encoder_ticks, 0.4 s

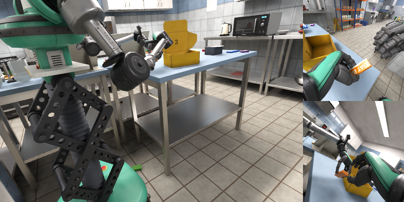R joints 15 30 -21 107 90 -33 -55, 514 -37 1028, 45 61 -65, 36 54 76, 36, tips 15 21 125, 21 72 126, 4 72 125, -13 73 121, -28 75 109. L joints 46 11 -20 62 69 -77 -11, 569 37 962, -37 -53 -76, -81 59 -1, 28, tips 14 -23 125, 20 -65 126, 4 -65 125, -13 -65 122, -28 -61 109. Torso joints 332. Base. Camera -149 -768 1117, 57 72 -40, 75 -65 -9
2224,2385,1806,3262,3075,1672,1422,36,15,21,125,21,72,126,4,72,125,-13,73,121,-28,75,109,2571,2174,1824,2751,2838,1171,1922,28,14,-23,125,20,-65,126,4,-65,125,-13,-65,122,-28,-61,109,332,0,0,2048

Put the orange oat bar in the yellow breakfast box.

2268,2303,1763,3149,3081,1683,1340,36,15,21,125,21,72,126,4,72,125,-13,73,121,-28,75,109,2570,2174,1823,2753,2837,1171,1923,13,14,-37,122,20,-57,124,4,-63,124,-13,-63,121,-28,-61,109,332,0,0,2048
